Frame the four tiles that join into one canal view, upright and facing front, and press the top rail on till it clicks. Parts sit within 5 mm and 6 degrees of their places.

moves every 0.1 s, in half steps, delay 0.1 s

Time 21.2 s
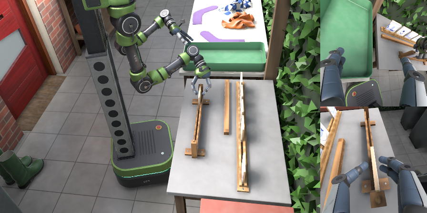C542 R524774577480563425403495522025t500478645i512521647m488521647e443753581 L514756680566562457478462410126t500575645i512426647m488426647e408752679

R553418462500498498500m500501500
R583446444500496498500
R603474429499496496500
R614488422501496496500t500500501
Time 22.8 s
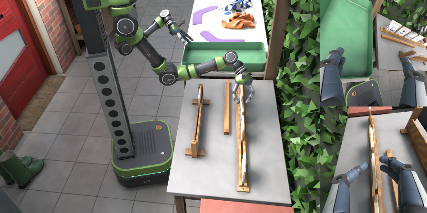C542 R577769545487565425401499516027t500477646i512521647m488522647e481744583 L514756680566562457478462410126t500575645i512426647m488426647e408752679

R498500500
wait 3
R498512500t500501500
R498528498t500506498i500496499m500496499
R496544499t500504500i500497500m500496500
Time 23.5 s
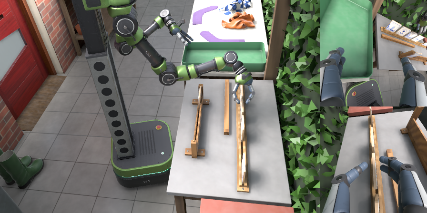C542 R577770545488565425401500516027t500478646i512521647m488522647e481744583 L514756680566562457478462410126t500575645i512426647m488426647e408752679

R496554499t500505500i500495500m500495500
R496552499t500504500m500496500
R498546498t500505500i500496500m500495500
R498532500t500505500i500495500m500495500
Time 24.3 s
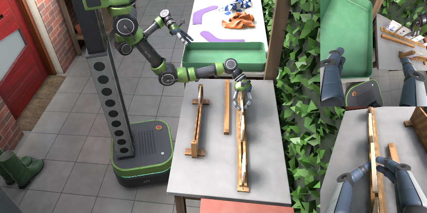C542 R577781545488565425401500516007t500488645i512512646m488512647e480744582 L514756680566562457478462410126t500575645i512426647m488426647e408752679

Rt500505497i500496498m500496498
Rt500514493i500491495m500490495
Rt500521489i500487493m500485493
R498494500t500520489i500486493m500485493
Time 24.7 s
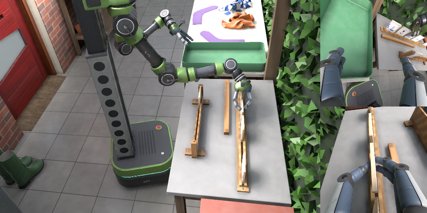C542 R577781545488565425401500516004t500489645i512510646m488510646e480744582 L514756680566562457478462410126t500575645i512426647m488426647e408752679

R498476500t500519490
R496452501
R484424502
R470404504
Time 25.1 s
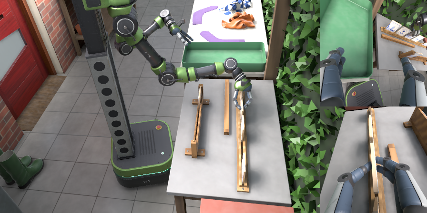C542 R577779545488565425401500516002t500491644i512510646m488510646e480744582 L514756680566562457478462410126t500575645i512426647m488426647e408752679

R446392505500502500500
R426388506
R406396509
R390410509
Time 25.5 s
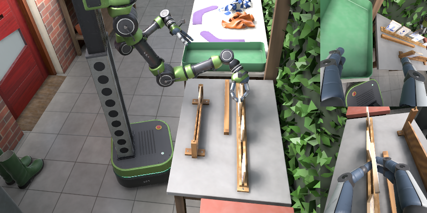C542 R571764546488565425401500516002t500491644i512510646m488510646e476746582 L514756680566562457478462410126t500575645i512426647m488426647e408752679

R376430511500504502500
R364450511501506504500
R358470511501506506500
R354484512499506506500
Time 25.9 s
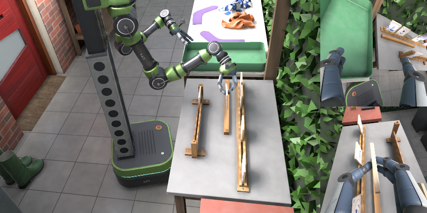C542 R554752548487566426401500517002t500491644i512510646m488510646e465750582 L514756680566562457478462410126t500575645i512426647m488426647e408752679

R354494512499506506500
R358498511499508506500
R378500511
R404500507501506504500
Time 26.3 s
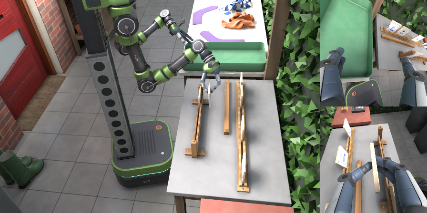C542 R535750550484565426402497519002t500491644i512510646m488510646e448753581 L514756680566562457478462410126t500575645i512426647m488426647e408752679

R438504504
R466506503
R486506502
hold
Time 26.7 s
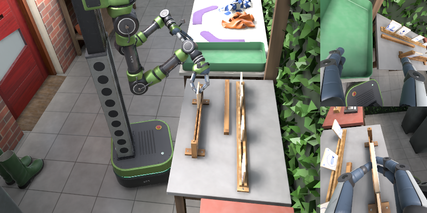C542 R520751551481565427402496521002t500491644i512510646m488510646e439754579 L514756680566562457478462410126t500575645i512426647m488426647e408752679

hold
hold
hold
R498514498500500502500
R498534498503500504500
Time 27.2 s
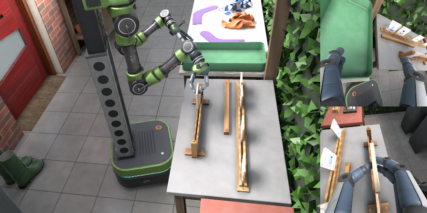C542 R520751551480565427403495522002t500491644i512510646m488510646e438754579 L514756680566562457478462410126t500575645i512426647m488426647e408752679

R498552498t500518491i500485493m500484492
R498564498
R496570501
R496574503500498498500
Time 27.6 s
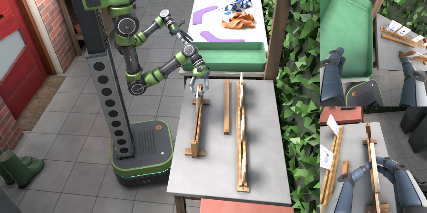C542 R520758551479565427403493522002t500491644i512510646m488510646e436754578 L514756680566562457478462410126t500575645i512426647m488426647e408752679

R499574504499498496500
R501570504
R501564504
R501554504
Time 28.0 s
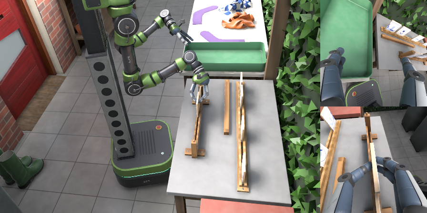C542 R520769551480565427402494521002t500491644i512510646m488510646e432753577 L514756680566562457478462410126t500575645i512426647m488426647e408752679

R501546504
R499538504500500502500
R498526502
R498514502
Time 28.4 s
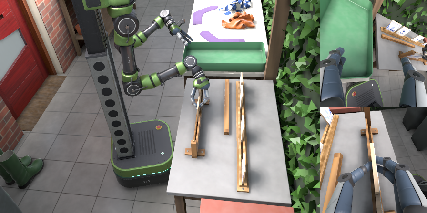C542 R520777552481565427402495521002t500491644i512510646m488510646e431753577 L514756680566562457478462410126t500575645i512426647m488426647e408752679

hold
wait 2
R498500500t500509496i500492497m500492497
R498502500t500499500i500499500m500499500
Rt500498500i500501500m500501500
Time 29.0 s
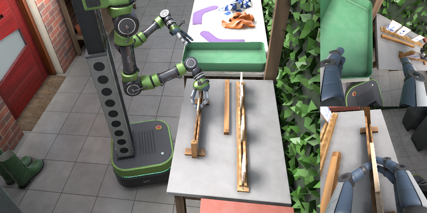C542 R520779552480565427402494521003t500491644i512511646m488510646e431753577 L514756680566562457478462410126t500575645i512426647m488426647e408752679

R498500500t500498500i500503500m500503500
R498496500t500497500i500504500m500504500
R498488500t500492500i500508500m500508500
R498470500t500490500i500508500m500508500
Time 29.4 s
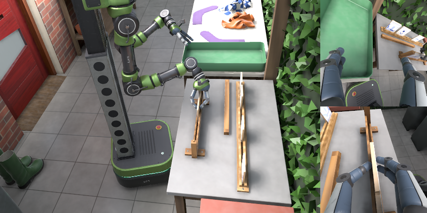C542 R520779552480565427402494521010t500487645i512514646m488514646e431753577 L514756680566562457478462410126t500575645i512426647m488426647e408752679

R500446498t500492501m500507500
R504418485i500504500
R510402466
R521418433t500499500
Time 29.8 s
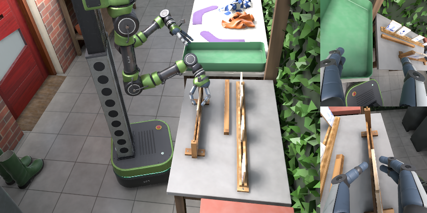C542 R520773552480565427402494521026t500478645i512521646m488521646e432753577 L514756680566562457478462410126t500575645i512426647m488426647e408752679

R533446401498498498500
R542474377496498499500
R546488364
R547496360495498497500
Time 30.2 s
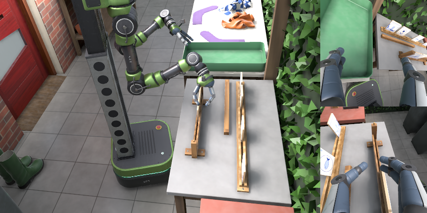C542 R526763537481565427402494521027t500477645i512522646m488522646e437754579 L514756680566562457478462410126t500575645i512426647m488426647e408752679

R547500358495496497500
R547500358495496497500
R547500358495496497500
R549500358495496497500
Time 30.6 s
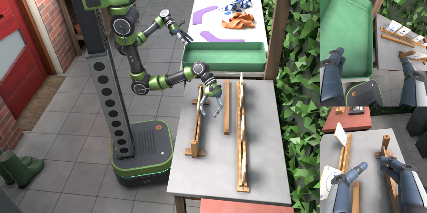C542 R533762515482564425402496520028t500477645i512522646m488522646e444753578 L514756680566562457478462410126t500575645i512426647m488426647e408752679

R549502360495496497500
R549502360495496497500
R549502360495496497500
R549500360
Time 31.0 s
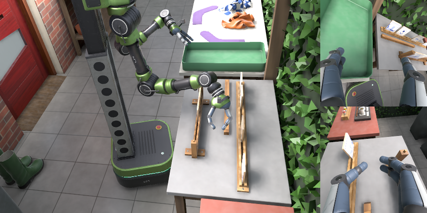C542 R540763496484563424402497519028t500477645i512522646m488522646e455752573 L514756680566562457478462410126t500575645i512426647m488426647e408752679

R549500360495498497500
R549500360495498497500
R552504362495496497500
R561516374
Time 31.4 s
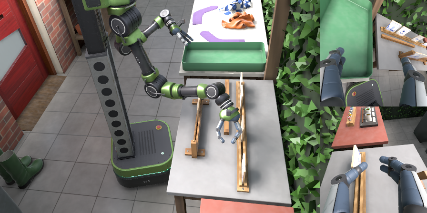C542 R547763475485561422402498518028t500477645i512522646m488522646e465748563 L514756680566562457478462410126t500575645i512426647m488426647e408752679

R570530393
R571538426498498498500
R562538455
R542528482
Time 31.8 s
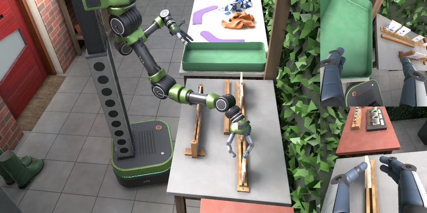C542 R558767456486560421401499517028t500477645i512522646m488522646e477742553 L514756680566562458478462410126t500575645i512426647m488426647e408752679

R524516495
hold
hold
hold
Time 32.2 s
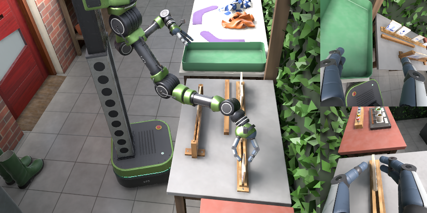C542 R562770454487560421401500516028t500477645i512522646m488522646e481739550 L514756680566562457478462410126t500575645i512426647m488426647e408752679

hold
R498512502t500503500i500497500m500497500
R498526502t500504499m500497499
R498542502500498498500t500503500m500497500
R498548502t500504500i500496500m500496500
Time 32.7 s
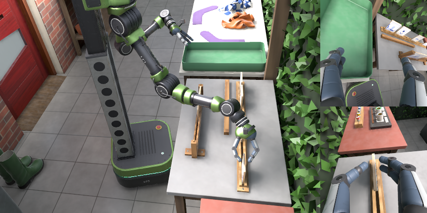C542 R562772454487560421401500516024t500479645i512520646m488520646e481739550 L514756680566562458478462410126t500575645i512426647m488426647e408752679

R498548502i500496501
R498542502t500504500i500496500m500496500
R498528502t500504500i500495500m500496500
Rt500504500i500494499m500496500
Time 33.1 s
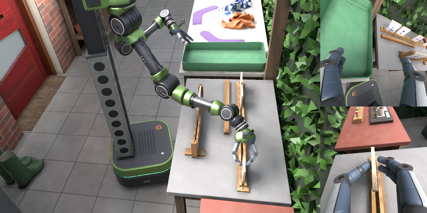C542 R563779454488560421401500515016t500483645i512516647m488516646e481739550 L514756680566562458478462410126t500575645i512426647m488426647e408752679

Rt500504500i500495500m500496500
R498500502t500504500i500495500m500496500
Rt500504500i500496500m500496500
Rt500499500i500501500m500496500
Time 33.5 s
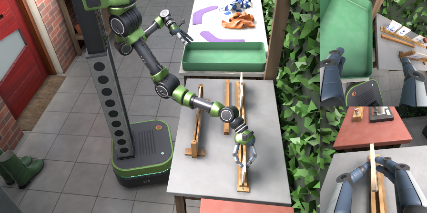C542 R563781454488560421401500515007t500488645i512511647m488512646e481739550 L514756680566562458478462410126t500575645i512426647m488426647e408752679

Rt500504499i500497499m500497499
Rt500512494i500490496m500492496
R498494500t500519490i500485493m500487493
R498474500t500520489i500484492m500485493
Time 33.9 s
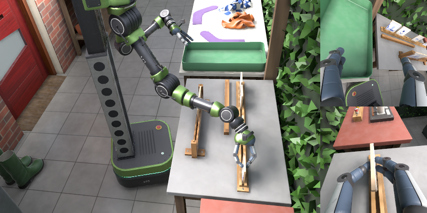C542 R563781454488560421401500515005t500488645i512510647m488510647e481739550 L514756680566562457478462410126t500575645i512426647m488426647e408752679

R494450503t500519490
R484418512t500518491
R467400525
R447386540
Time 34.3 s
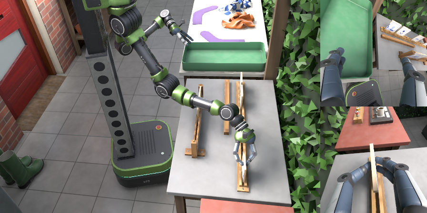C542 R562776454488560421401500515002t500490644i512509646m488510646e480739550 L514756680566562458478462410126t500575645i512426647m488426647e408752679

R433384554
R421394571
R415410588498502502500
R413432605
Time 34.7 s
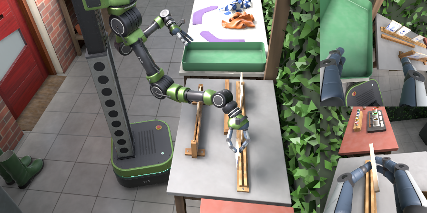C542 R555762460488560421401501515002t500490644i512509646m488510646e473744556 L514756680566562458478462410126t500575645i512426647m488426647e408752679

R415452619501504504500
R416472627501506504500
R419486632501506504500
R422494634501506504500
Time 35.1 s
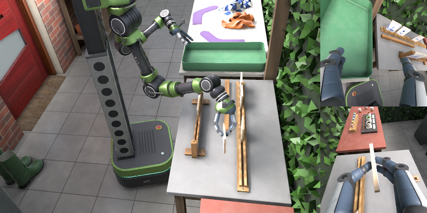C542 R542751478487560421401500516002t500490644i512509646m488510646e462750565 L514756680566562458478462410126t500575645i512426647m488426647e408752679

R422498636501506504500
R424498636501506504500
R424500636501506504500
R424500634
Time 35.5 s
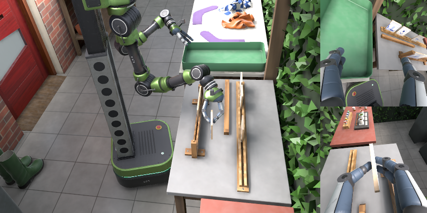C542 R530750499484560421402498518002t500490644i512509646m488510646e449753575 L514756680566562458478462410126t500575645i512426647m488426647e408752679

R427500629501504504500
R435500612501504504500
R448500588
R465502557500504502500
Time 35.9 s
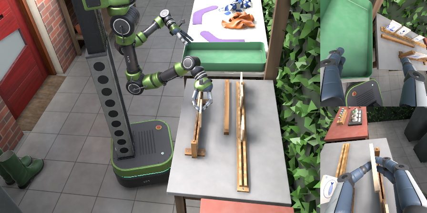C542 R520750518482560422402496520002t500490644i512509646m488510646e436754579 L514756680566562457478462410126t500575645i512426647m488426647e408752679

R482506531
hold
hold
hold
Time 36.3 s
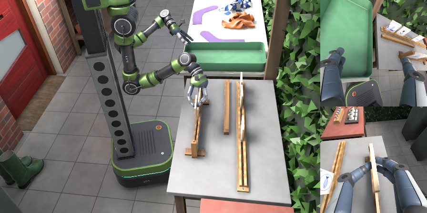C542 R516751526480560422402495521002t500490644i512509646m488510646e431753580 L514756680566562457478462410126t500575645i512426647m488426647e408752679

hold
hold
R498516498502502498500
R498534498501504496500
R498552498
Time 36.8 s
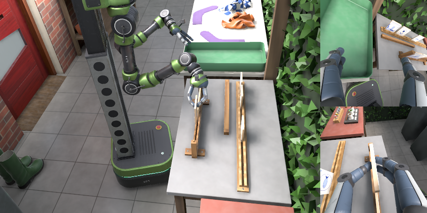C542 R516752526480560422402495521002t500490644i512509646m488510646e431753580 L514756680566562457478462410126t500575645i512426647m488426647e408752679

R496564501499502496500
R496570503
R496572503
R499574504499500496500
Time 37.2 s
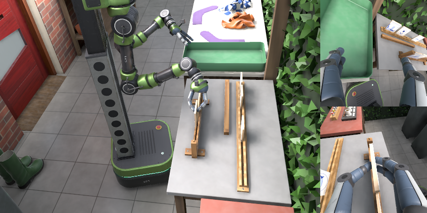C542 R516761526480560423403497523002t500490644i512509646m488510646e428753580 L514756680566562457478462410126t500575645i512426647m488426647e408752679

R501572506t500517492i500484493m500484493
R503564506
R503554508
R501544508
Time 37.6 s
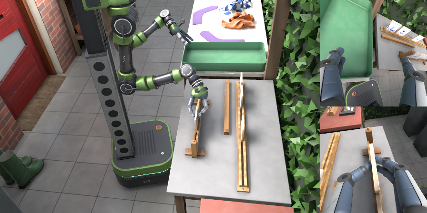C542 R516770526480560422403498523002t500490644i512509646m488510646e425753580 L514756680566562457478462410126t500575645i512426647m488426647e408752679

R501538508502498502500
R499526506
hold
hold
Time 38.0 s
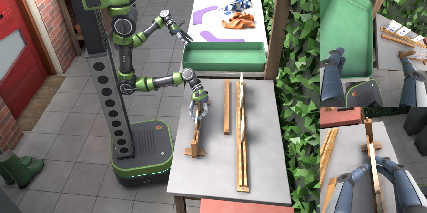C542 R516778527481560423403498523002t500490644i512509646m488510646e424752580 L514756680566562457478462410126t500575645i512426647m488426647e408752679

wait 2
R498502502t500509496i500492496m500492496
Rt500501500i500499500m500499500
Rt500498500i500501500m500501500
R498500500t500497500i500503500m500503500
R500496500t500497500i500504500m500504500
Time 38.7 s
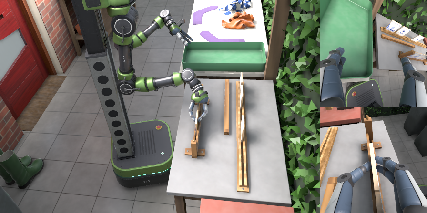C542 R516779527481561423403498522005t500488645i512510647m488511647e424752580 L514756680566562457478462410126t500575645i512426647m488426647e408752679

R500488498t500492500i500509500m500508500
R500470500t500491500i500509500m500509500
R500448502
R506418511t500496501i500504500
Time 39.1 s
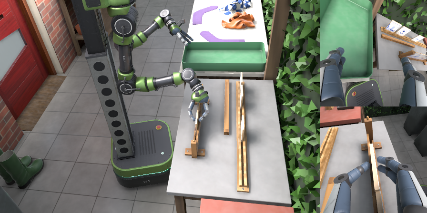C542 R516778527481561423403497522019t500481645i512518647m488518646e424752580 L514756680566562457478462410126t500575645i512426647m488426647e408752679

R518402526
R540416555
R562446582502500500500
R577474603504498499500
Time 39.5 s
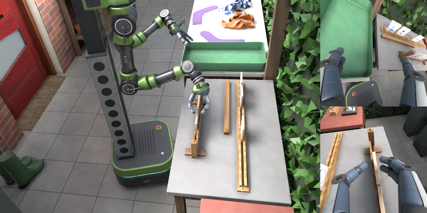C542 R519765531481561423403498522027t500477646i512521647m488521646e429753579 L514756680566562457478462410126t500575645i512426647m488426647e408752679

R584490614
R587496617504498497500
R587498619504498497500
R587498619504498497500
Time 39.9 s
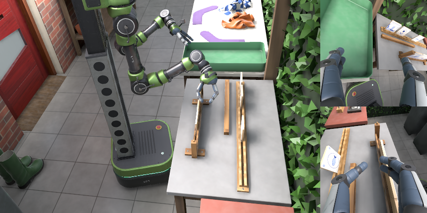C542 R531762546482562423402498521027t500477646i512522647m488522646e443754580 L514756680566562458478462410126t500575645i512426647m488426647e408752679

R587498617506496497500
R589498617
R589498617506496497500
R589500617
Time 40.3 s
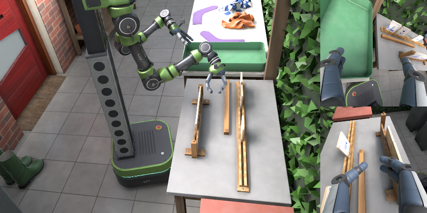C542 R545762564484563424402498520027t500477646i512522647m488522646e458751585 L514756680566562457478462410126t500575645i512426647m488426647e408752679

R587498617506498497500
R587498617
R587498617506496497500
R589500617
